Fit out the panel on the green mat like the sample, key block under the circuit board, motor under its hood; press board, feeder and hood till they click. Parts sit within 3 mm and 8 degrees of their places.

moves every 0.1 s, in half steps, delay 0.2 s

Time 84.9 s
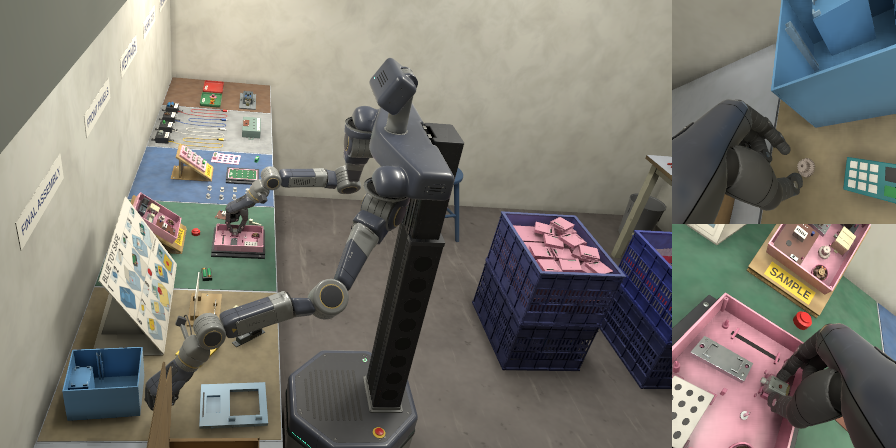C532 R445805709499599489400498490005t515533624i515561625m507545563r490543556l478541551e544760745 L427800500500600500582499558012t515472624i516433625m506456574r490459566l479461559e523738541

Rt501511497i502489497 L498512500
Rt500504499i500496499 L496526498498500502500
Rt500499500i500501500 L496530498
Rt500498500i500502500 L500530500
Rt500497500i500504500 L502522502
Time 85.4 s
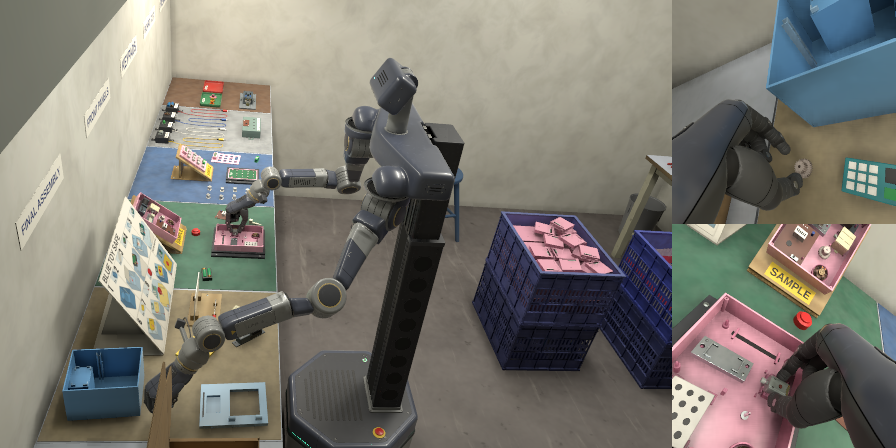C532 R445805709499599489400498490005t515533625i515562625m507545563r490543556l478541551e544760745 L427803500500600500582500558012t515472624i516433625m506456574r490459566l479461559e521739542

R502496502t500496500i500504500 L502512500
R499474506t500494500i499506500m500499505r500498504l500499502 L502504500
R495446512502498500500t500496500i499503500m500499506l500498505e480478526
R490418521506496501500i500501500m499500506r500498507l500499504e466462541
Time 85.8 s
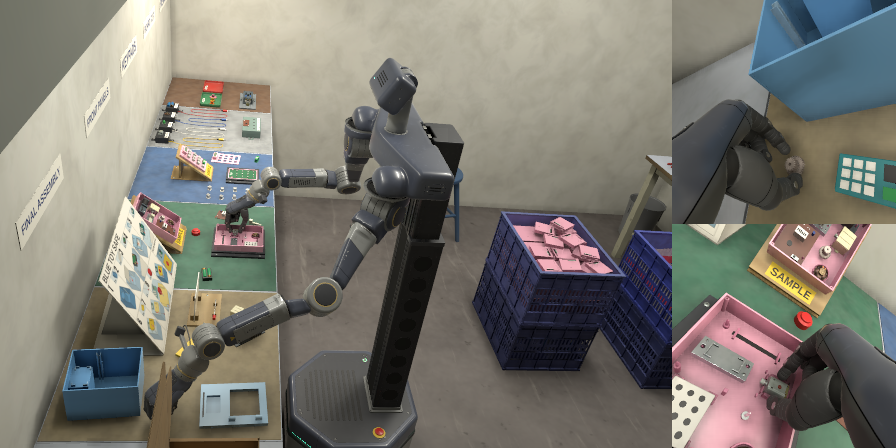C532 R445805709499599489400498490011t515530625i515565625m507545563r490543556l478541551e544760745 L427809500500600500582500558012t515472624i516433625m506456574r490459566l479461559e519740544

R485398531506494501500m499500504r500500504e458450548
R481390536508494501500m499501504r500500502l501500502e451442550 L502498502
R481388538508494499500m500500502r500500502
R481396536508494499500m500500502l500500502
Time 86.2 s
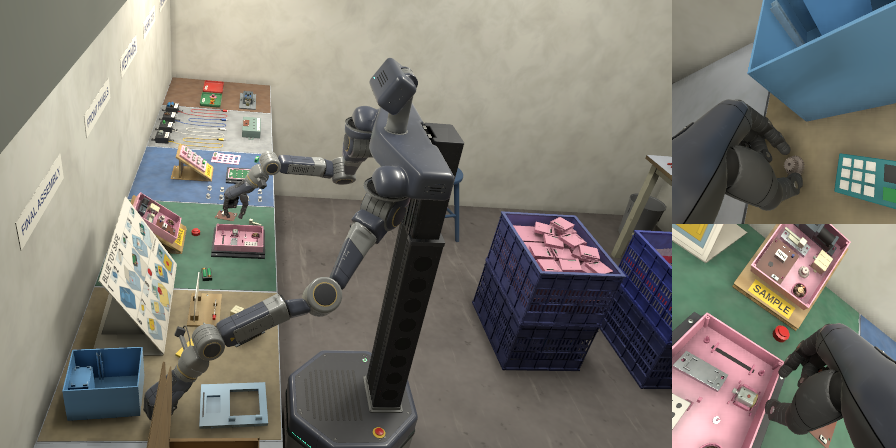C532 R442789713499600492401498488016t515526625i515569625m506544569r490541562l478540556e539753753 L426809500500600500582501558012t515472624i516433625m506456574r490459566l479461559e519740544

R481408532508494501500m500500502r500500502l500500502
R488432525506496501500r500500502
R492456517502496500500m500500502e483466515
R497478508r500499501l501500501
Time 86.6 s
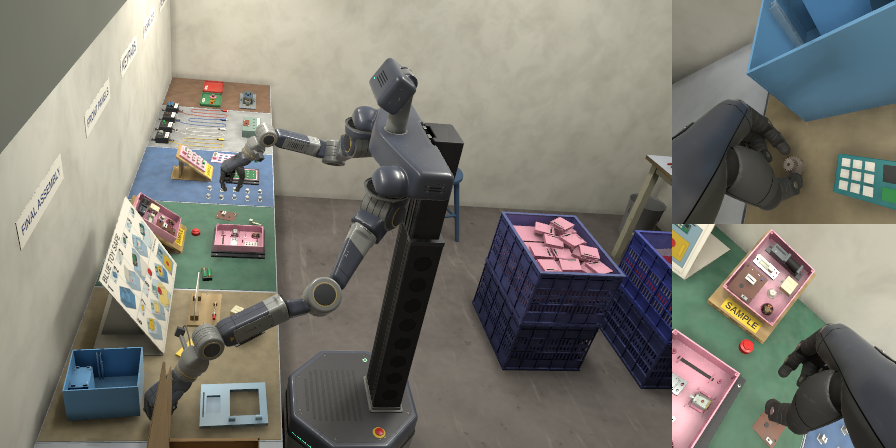C532 R438766721500600499401500483016t515526625i515568626m506544572r490541564l478540558e529740761 L426809500500600499582501558012t515472624i516433625m506456574r490459566l479461559e519740544

Rr500499501
Rl500499501
R502500502
Rt501496500i500503500 Lt500496500i500504500
Rt501492500i500507500 Lt500495500i500505500
